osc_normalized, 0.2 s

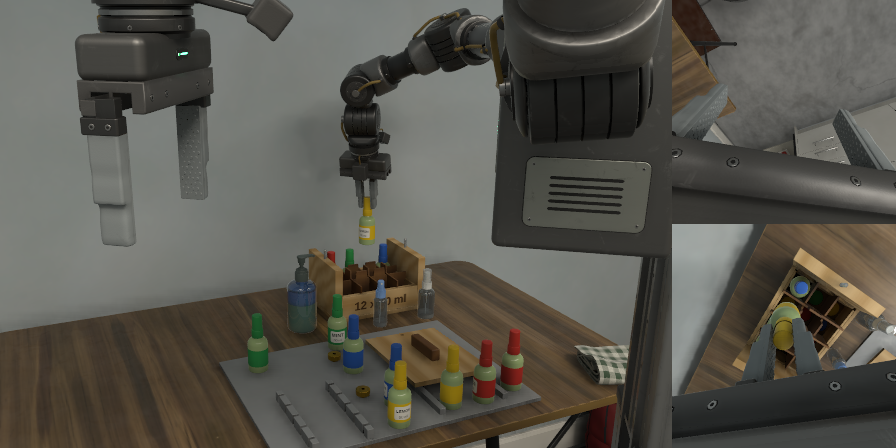R 431 -718 986, -3 -21 -98, -99 14 0, 19. L 368 445 1300, 0 0 -100, 0 100 0, 110. Base. Camera 127 914 1441, 22 -93 -29, -97 -23 0

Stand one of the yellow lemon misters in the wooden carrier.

[0.004, 0.004, -0.064, 0.000, 0.000, 0.000, 0.77, 0.000, 0.000, 0.000, 0.000, 0.000, 0.000, -1.00, 0.000, 0.000, 0.000]
